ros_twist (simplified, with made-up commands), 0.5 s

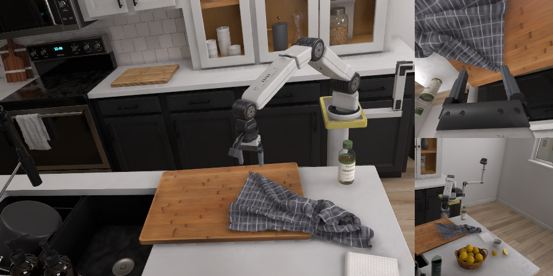R 557 -355 181, -1 1 -100, -24 -97 -1, 58. Camera 1486 -233 819, -84 -23 -49, -17 97 -16

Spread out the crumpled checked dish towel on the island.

twist: {linear: {x: -0.013, y: -0.044, z: -0.127}, angular: {x: -0.29, y: 0.39, z: 1.81}}
gripper: {position: 0.065}
